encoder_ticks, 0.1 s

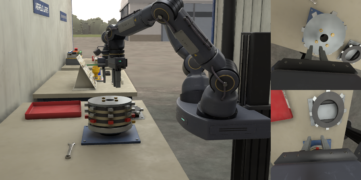R joints 9 26 4 90 -24 64 -85, 489 -299 1037, 0 1 -100, -100 0 0, 33. L joints -14 44 30 84 -37 75 -109, 459 -15 1061, -1 1 -100, 27 -96 -1, 21. Torso joints 571. Base. Camera 520 1378 1289, -10 -98 -18, -99 10 0
2152,2348,2098,3073,1773,2775,1086,33,1887,2548,2388,3008,1624,2897,805,21,571,0,0,2048

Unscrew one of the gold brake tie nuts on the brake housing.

2150,2346,2097,3075,1772,2774,1090,33,1906,2577,2406,3026,1590,2865,692,21,571,0,0,2048
